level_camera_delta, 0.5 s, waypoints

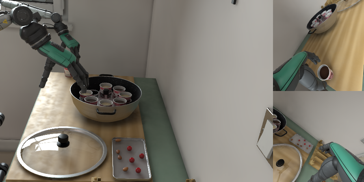R -172 422 912, 0 100 0, 100 0 9, 96, tips 15 -12 123, 21 106 124, 4 106 125, -13 107 122, -28 104 102. L -293 647 1706, 0 100 0, -82 0 58, 64, tips 15 -7 125, 24 -86 125, 7 -86 125, -10 -40 66, -21 -39 59. Base. Camera 744, 4 42 91, 100 -9 0

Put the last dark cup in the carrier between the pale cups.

R500500500t500500500 L501532500500500500468t500486500i500515500m500515500r500500500l500500500 B500500500
